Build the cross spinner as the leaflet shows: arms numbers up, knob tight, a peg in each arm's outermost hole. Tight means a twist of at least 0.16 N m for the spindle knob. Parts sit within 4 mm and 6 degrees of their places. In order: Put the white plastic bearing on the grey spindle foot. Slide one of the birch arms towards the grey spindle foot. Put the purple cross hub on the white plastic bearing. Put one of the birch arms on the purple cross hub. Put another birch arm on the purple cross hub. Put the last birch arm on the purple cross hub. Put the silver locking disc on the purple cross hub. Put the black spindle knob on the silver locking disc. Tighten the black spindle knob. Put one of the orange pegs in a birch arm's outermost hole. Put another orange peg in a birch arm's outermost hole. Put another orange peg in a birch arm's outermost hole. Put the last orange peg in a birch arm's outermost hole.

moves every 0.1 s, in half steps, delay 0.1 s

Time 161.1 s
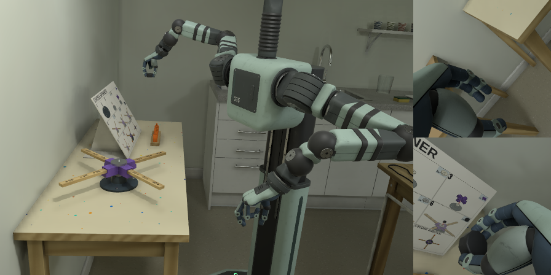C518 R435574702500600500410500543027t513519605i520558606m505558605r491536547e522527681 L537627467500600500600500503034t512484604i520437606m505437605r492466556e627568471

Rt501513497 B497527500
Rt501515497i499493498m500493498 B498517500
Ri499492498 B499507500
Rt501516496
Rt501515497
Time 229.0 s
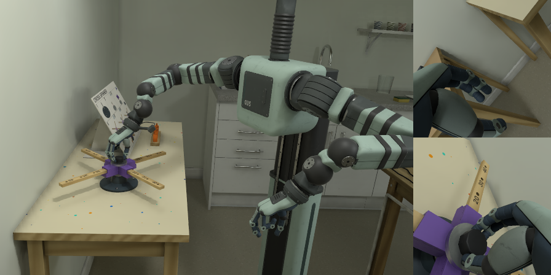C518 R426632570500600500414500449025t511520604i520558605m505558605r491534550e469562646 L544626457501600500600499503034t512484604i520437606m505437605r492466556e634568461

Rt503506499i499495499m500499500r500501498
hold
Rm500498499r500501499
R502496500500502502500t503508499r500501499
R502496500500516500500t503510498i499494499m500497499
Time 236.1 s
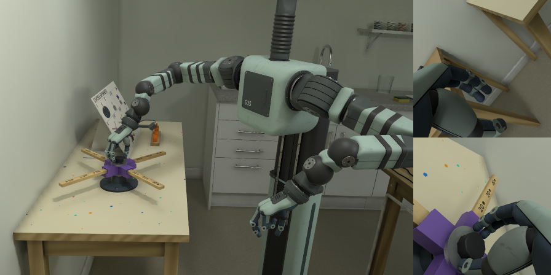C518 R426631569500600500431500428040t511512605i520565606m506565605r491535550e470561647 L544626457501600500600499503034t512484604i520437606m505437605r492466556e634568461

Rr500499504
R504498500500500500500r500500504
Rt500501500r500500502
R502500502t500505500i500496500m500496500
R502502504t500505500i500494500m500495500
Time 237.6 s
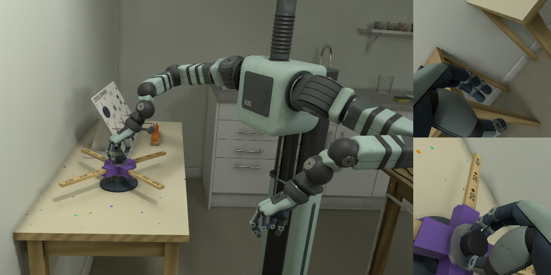C518 R426632570501600500407501463024t504522603i522557605m506560605r491534551e468563644 L544627457501600500600499503034t512484604i520437606m505437605r492466556e634568461

R497496506500542502500t515512498i497493499m499492498r500500498
Rt516508499i497496499m499494498r500501498
R499498510500508500500t512507499i498498499m499495498r500501498
R499498510t509505499i498499499m499496498
Rt504504500i498499500m499496499r500501500
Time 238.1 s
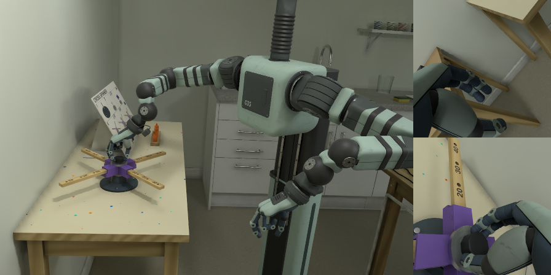C518 R426632569500600499401500486027t512520604i521557605m506561606r491535548e463565636 L544627457501600500600499503034t512484604i520437606m505437605r492466556e635568462

Rt501502500i499499500m500498500
Rt498501500i501498500m501501501r500500501
Ri501498499r500499500
Rt498501500i500499500m500502500
Rt498500500i499500500m500502500
Rm500503500
Rt499496499i500504499m500505499
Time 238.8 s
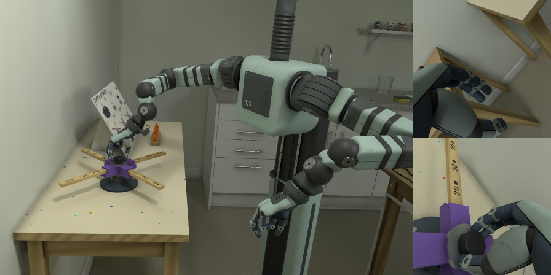C518 R426631570500600500401500487031t513517605i521560606m506562606r491535548e463565636 L544627457501600500600499503034t512484604i520437606m505437605r492466556e634568461

Rt499492499i499510499m500507499r500499503
R502498502r500499505
Rt500496500i499505500m499502500
Rr500500504
Ri500499500
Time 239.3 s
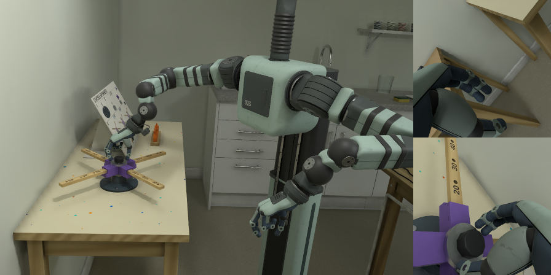C518 R426631570500600500401500487047t512510604i520569605m506569605r491534553e463565636 L544626457501600500600499503034t512484604i520437606m505437605r492466556e634568461

Rt501501500
R502500500r500500501
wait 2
R502498502
R502496502
R502484502
R502466502
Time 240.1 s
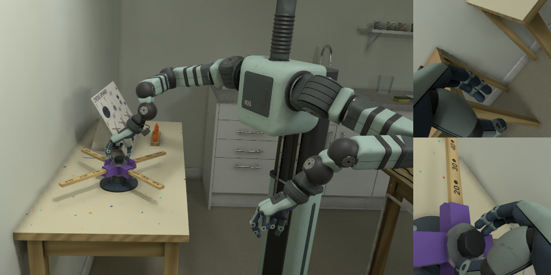C518 R426631570500600500401500487045t513510604i520568605m505569605r491534555e463565636 L544626457501600500600499503034t512484604i520437606m505437605r492466556e634568461

R502456514502498500500e497470508
R508458537502496500500e510456533
R513472564500492500500e539464567
R518490589500490500500
R518502605500488500500
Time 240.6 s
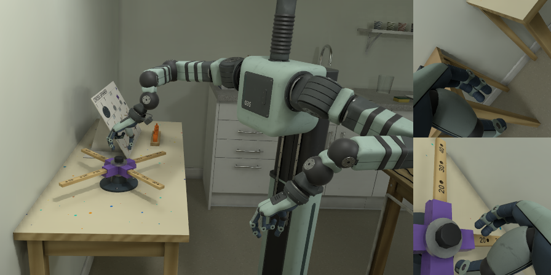C518 R427622577500600500401500484045t513510604i520568605m505569605r491534555e466557644 L544627457501600500600499503034t512484604i520437606m505437605r492466556e634568461

R518506609498486500500
R518506605498486500500
R518506603500486500500
R518506603500486500500
R518508605498488500500e581456531
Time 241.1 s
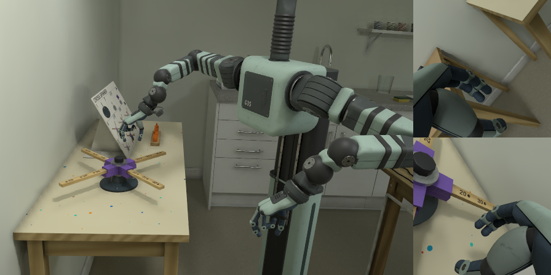C518 R432623606500600500404500472045t513510604i520568605m505569605r491534555e492547666 L544626457501600500600499503034t512484604i520437606m505437605r492466556e634568461

R518508607498488500500
R516508607500488500500
R516508605500488500500
R518506605500488500500
R518506605500486500500
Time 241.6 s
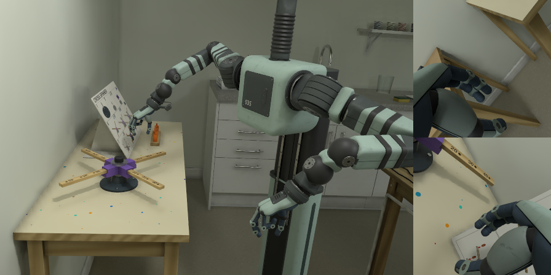C518 R436625635500600500408500461045t513510604i520568605m505569605r491534555e510538672 L544626457501600500600499503034t512484604i520437606m505437605r492466556e634568461

R516508605500486500500
R516508605500488500500
R516508605500488500500
R516508605498488500500
R516512605498488502500
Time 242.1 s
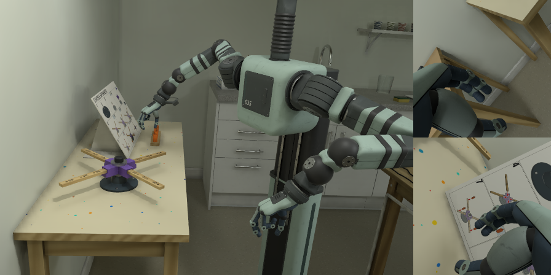C518 R440627665500600500414501450045t513510604i520568605m505569605r491534555e516536673 L544626457501600500600499503034t512484604i520437606m505437605r492466556e634568461

R514520588500490502500
R509532559500494500500
R506530533
R503514512502498500500
hold
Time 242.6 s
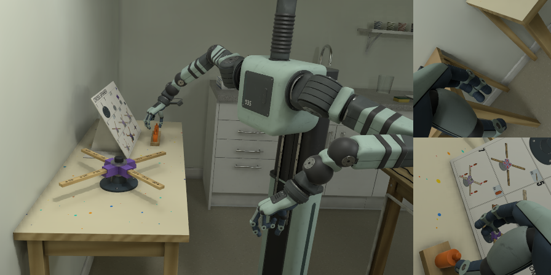C518 R444633685500600499418500443045t513510604i520568605m505569605r491534555e511542673 L544626457501600500600499503034t512484604i520437606m505437605r492466556e634568461

hold
hold
hold
R506516505t500504500i500496500m500497500
R509532509i500498500m500498500
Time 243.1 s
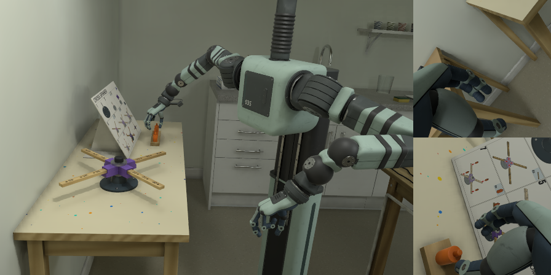C518 R444634685500600500418500442045t513510604i520568605m505569605r491534555e511543673 L544626457501600500600499503034t512484604i520437606m505437605r492466556e634568461

R505540507t501514499i499493500m500494499r500500498
R504542502498502500500t500501500i500498500m500498500r501500500
R502538498t500506500i500496500m500496500r501500500
R500528498500500500500t499495500i500501500m500500501r500500501
R500514500
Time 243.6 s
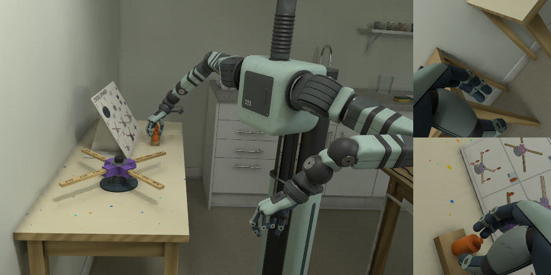C518 R445644687500600499418500443033t513518604i520563605m505564605r492534555e508550672 L544626457501600500600499503034t512484604i520437606m505437605r492466556e634568461

Rt500496500
R502500498
hold
R502498500t500502500i500499500m500498499
Rt500505500i500495500m500494499
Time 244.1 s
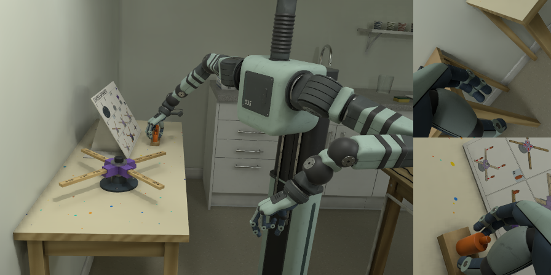C518 R445646687500600500418500443036t513515604i520564605m505564606r492534555e507552672 L544626457501600500600499503034t512484604i520437606m505437605r492466556e634568461

Rt500508500i500492500m500491500
Rt500510500i500490500m500489500
Rt500502500i500499500m500499500
Rt501512497i499495499m500495498r500500499
Rt500498500i500498500m500497500r500500501
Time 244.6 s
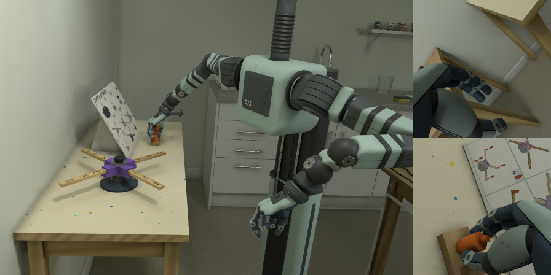C518 R445646687500600500418500443020t513523604i520556605m505555605r492534555e507552672 L544626457501600500600499503034t512484604i520437606m505437605r492466556e634568461

Ri500498500
Rt500508498i500496499m500497499r500500499
Rt502522492i499492497m500494496r500500497
Rt502521493i499492497m500493496
R502494498i499489497m500490496r500500498
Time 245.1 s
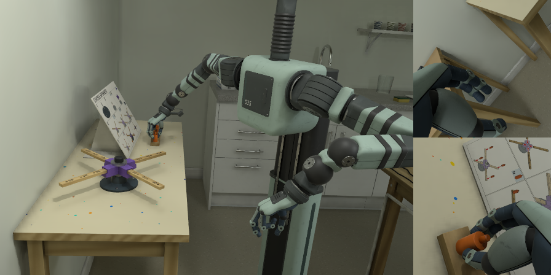C518 R445646687500600500418500443015t513526603i520554605m505553604r492534554e507552672 L544626457501600500600499503034t512484604i520437606m505437605r492466556e634568461

R502484498t502517495r500500498
R502466500t502518494r500500498
R502456500r500500498
R500468498
R500486498r500500498
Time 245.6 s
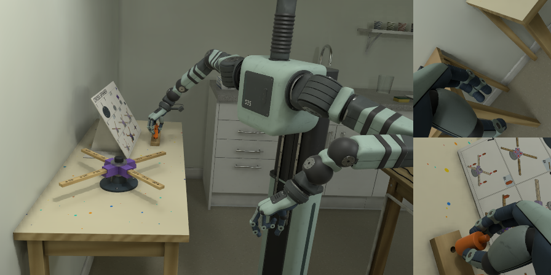C518 R445639687500600500418500443014t513526604i521553605m506552605r492534551e509547672 L544626457501600500600499503034t512484604i520437606m505437605r492466556e634568461

hold
Rt502518494i498491497m499491496r500501498
R498496496
R491482473
R484468446502500500500
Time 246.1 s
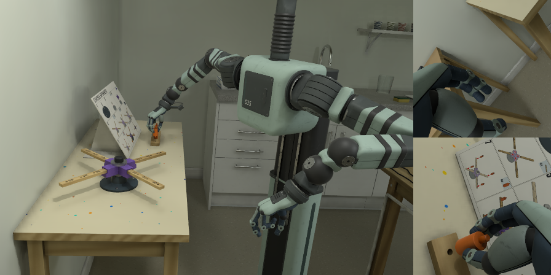C518 R444638686500600499418500443014t513526604i520553605m506552605r492535548e509546672 L544626457501600500600499503034t512484604i520437606m505437605r492466556e634568461

R478456425t503518494r500501499
R474448412t503520493i498489496m499490495
R472444410t504521492
R472444410t504524490i498487495m499488494r500501499
R470446408t504525490
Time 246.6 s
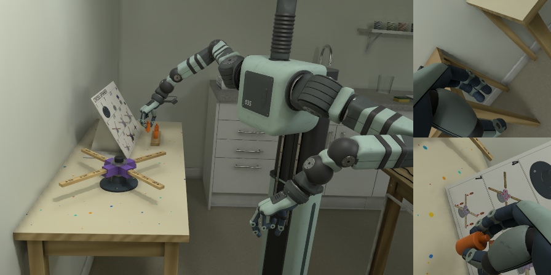C518 R437626664500600500418500443014t513526604i520553605m505552604r492536547e512536672 L544626457501600500600499503034t512484604i520437606m505437605r492466556e634568461

R470450408t504527489i497485495m500487495
R470458406
R469466404
R467474402t502523491i498485495m499488494
R467480400t501520493i499488496m499490496
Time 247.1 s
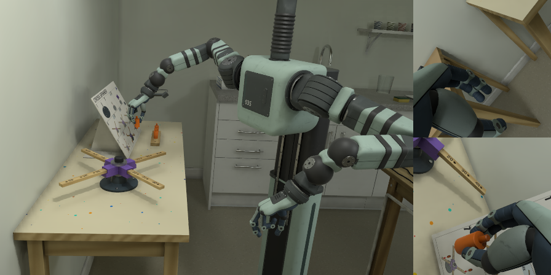C518 R429615641500600500418500443014t514526604i520554605m506552605r492536547e509535671 L544626457501600500600499503034t512484604i520437606m505437605r492466556e634568461

R465484399t501518494i499489496m499492496
R465488397502500500500t501516494i498490496
R467492398t501515495i498491497m500493497
R467494400t501514495
R465496399t502518494i498489497m500492497
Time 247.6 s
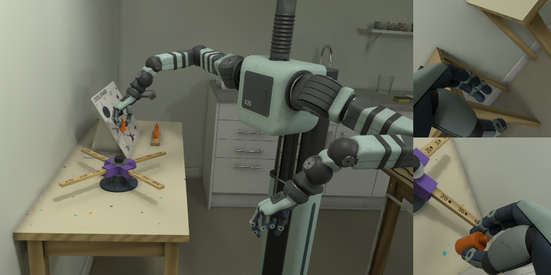C518 R419612610500600500418500443014t513525604i520553605m505551605r492536547e493544666 L544626457501600500600499503034t512484604i520437606m505437605r492466556e634568461

R465496397t502520493i498489496m500491496
R465496397t502521493i498488496
R467496398e428546427
R467498400500500502500t502520493i498489496e433542420
R467500400
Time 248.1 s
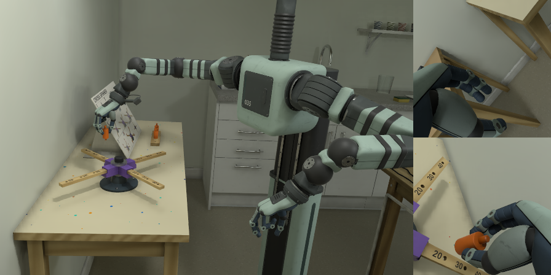C518 R409612581501600500418501443014t513525604i520553605m506551605r492536547e472556650 L544626457501600500600499503034t512484604i520437606m505437605r492466556e634568461

R465494397t502519493
R467496398t502518494i499490497m499492496
R467496398
R467498398
R467500398t502517494
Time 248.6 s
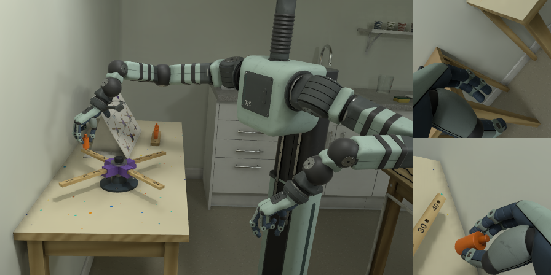C518 R399612553500600500418500443014t513525604i521553605m505551605r492536547e458561626 L544626457501600500600499503034t512484604i520437606m505437605r492466556e634568461

R467508402e480502391
R473532416e491512404
R481556439e500526426
R489566469e505530456
R497562494
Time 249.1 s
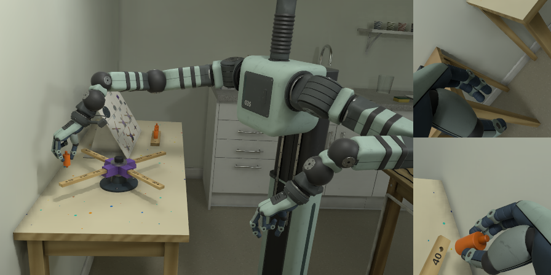C518 R392621531500600501418501443014t513525604i521553605m505551605r492536547e453563600 L544627457501600500600499503034t512484604i520437606m505437605r492466556e635568462

R500536504
hold
R502500502498500500500
hold
R502498502
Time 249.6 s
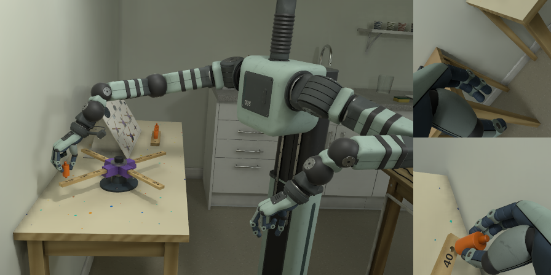C518 R392628531500600500418500443014t513525604i521553605m505551605r492536547e454567598 L544627457501600500600499503034t512484604i520437606m505437605r492466556e635568462

hold
hold
R502498504
R502498504
R502498504
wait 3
R504506500498500502500
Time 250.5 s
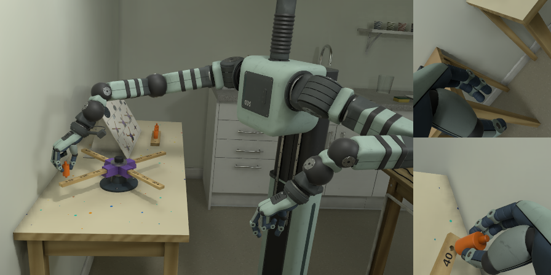C518 R392628531500600500418500443014t513525604i521553605m505551605r492536547e454567598 L544627457501600500600499503034t512484604i520437606m505437605r492466556e635568462

R504514498496500504500t501518494i497489496m500493497
hold
hold
R502498502
Rt502519493
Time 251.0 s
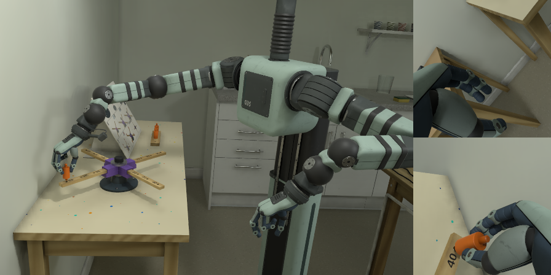C518 R392630531499600498418498443014t513525604i519553605m505551605r492536547e455568599 L544627457501600500600499503034t512484604i520437606m505437605r492466556e635568462

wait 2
R502502500
R502506500502500500500
R502508500
R500506502
R502506502
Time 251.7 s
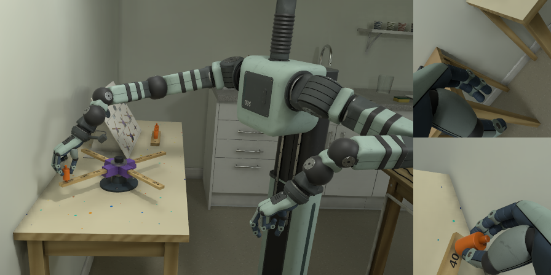C518 R392631530499600499418498443014t513526604i519553605m505551605r492536547e455569599 L544627457501600500600499503034t512484604i520437606m505437605r492466556e635568462

R502504502t502520493i499488496m500492497
R502506502
R502506502
R502506502
R502504502t502519493i498489496
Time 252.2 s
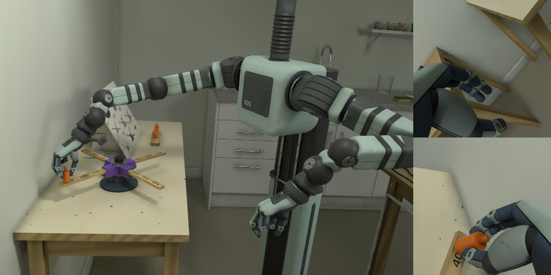C518 R392633530499600499418498443014t513526604i520553605m505552605r492536547e455569598 L544627457501600500600499503034t512484604i520437606m505437605r492466556e635568462

Rt502518494
hold
hold
Rt501509498i499495499m500496499
Rt500501500i500501500m500500501
Rt500499500m500501500
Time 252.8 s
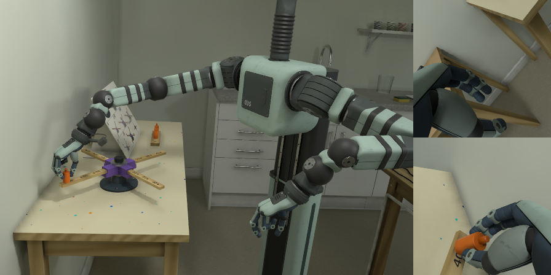C518 R392633530499600499418498443015t513525605i520553605m506552606r492536547e455570598 L544627457501600500600499503034t512484604i520437606m505437605r492466556e635568462

Ri500501500
Rm500501499
Rt500499500i500501500m500501500
Rt500495500i500505500m500506500
Rt500491499i499509499m500511499r500499504
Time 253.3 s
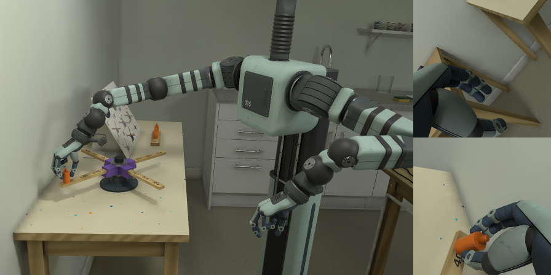C518 R392633530499600499418498443019t513523605i521556605m506554606r492536547e455570598 L544627457501600500600499503034t512484604i520437606m505437605r492466556e635568462

Rt500492500i499508500
Rm500506500r500499504
Rr500499504
Rr500499504
Rr500499504
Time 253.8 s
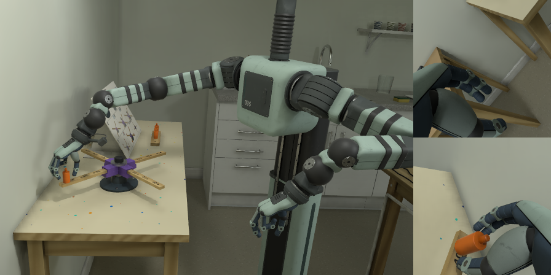C518 R392633530499600499418498443037t513514605i520564605m506564605r492535552e455570598 L544627457501600500600499503034t512484604i520437606m505437605r492466556e635568462

hold
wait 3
R502496502
R502486502
R502472504
R502462504
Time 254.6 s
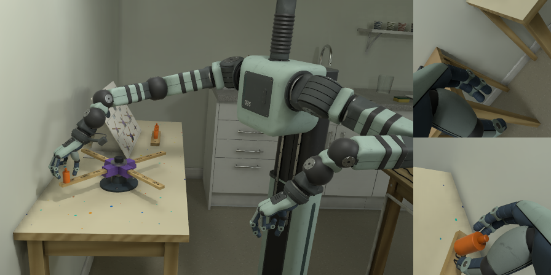C518 R392633530499600499418498443038t513514605i520564605m506564605r492534555e455569599 L544627457501600500600499503034t512484604i520437606m505437605r492466556e635568462

R502456502
R509454509e497488510
R521454525502500498500
R537460546502500496500
R555466567
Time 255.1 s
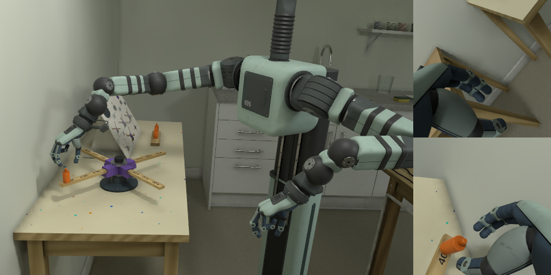C518 R394621532499600500418499443038t513514605i520564605m506564605r492534555e454565603 L544627457501600500600499503034t512484604i520437606m505437605r492466556e635568462

R565476580
R569480582e522498589
R569484582e528498588
R567484580e533488584
R567484580e539482583
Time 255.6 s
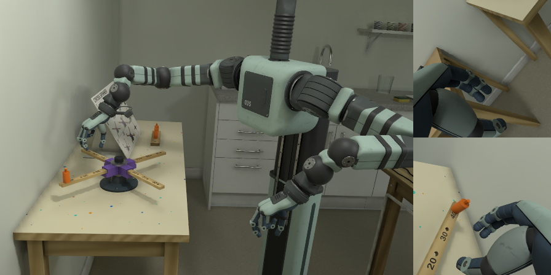C518 R410614552500600500418500443038t513514605i520564605m506564605r492534555e459563627 L544626457501600500600499503034t512484604i520437606m505437605r492466556e635568462

R569482580502500500500
R562484572
R550488558500500498500
R532494536
R514498516
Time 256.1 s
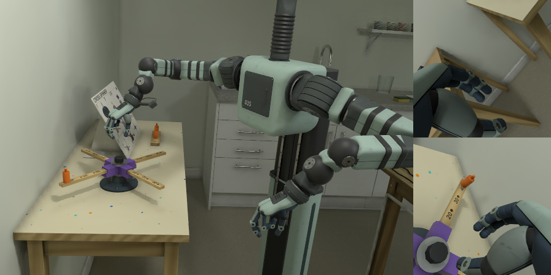C518 R427609572499600500418499443038t513514605i520564605m506564605r492534555e470557648 L544626457501600500600499503034t512484604i520437606m505437605r492466556e634568461

hold
hold
R502498500
B500499496
B499496485
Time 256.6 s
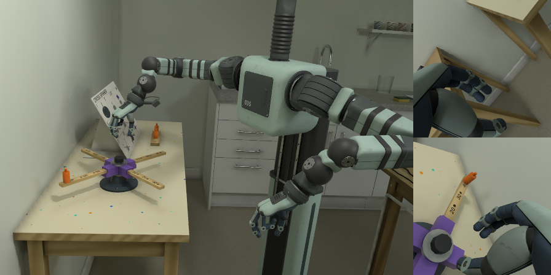C518 R428609573500600500418500443038t513514605i520564605m506564605r492534555e471556650 L544627457501600500600499503034t512484604i520437606m505437605r492466556e634568461

B498491470
B497487456
B496484444
B495481436
B494480431
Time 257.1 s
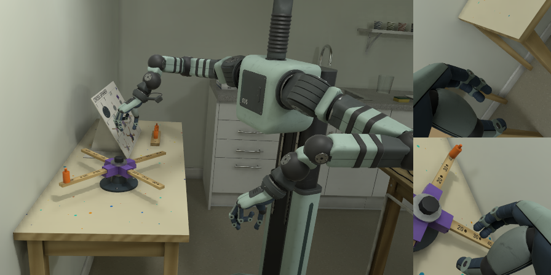C518 R429609596500600500411500454038t513514605i520564605m506564605r492534555e482556667 L529627466501600500600499490034t512484604i520437606m505437605r492466556e619568459

B494480431
B495481434
B496483442
B496487453
B497491466
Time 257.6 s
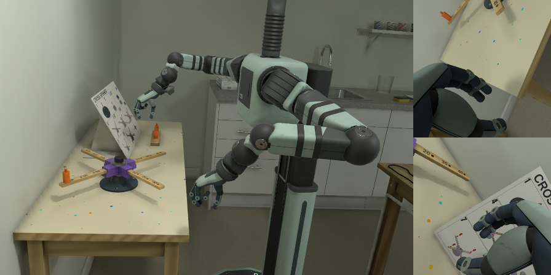C518 R440609641500600500403500478038t513514605i520564605m506564605r492534555e508556696 L504626490501600499594499466034t512484604i520437606m505437605r492466556e590568460

B499495482
hold
hold
hold
hold
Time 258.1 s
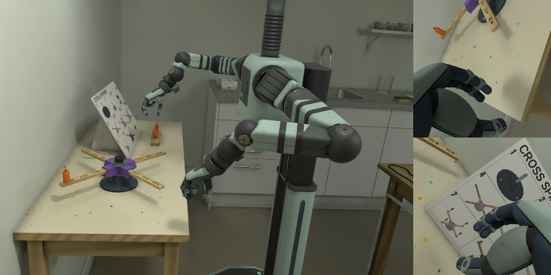C518 R444609651500600500401500484038t513514605i520564605m506564605r492534555e516556702 L498626496501600499592499460034t512484604i520437606m505437605r492466556e582568462

hold
R503508527
R502520551500502500500
R502528573500504502500
R502534585500504502500
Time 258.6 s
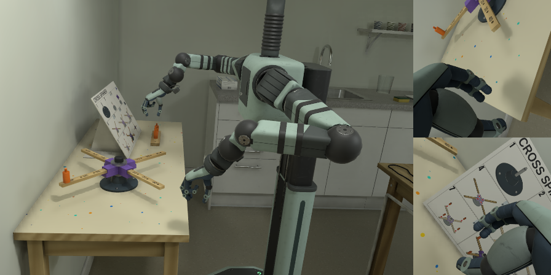C518 R444611657500600500401500485038t513514605i520564605m506564605r492534555e520555703 L498626496501600499592499460034t512484604i520437606m505437605r492466556e582568462

R502536591500504500500
R502536589498504500500
R500536589
R500534589500504502500
R502536589
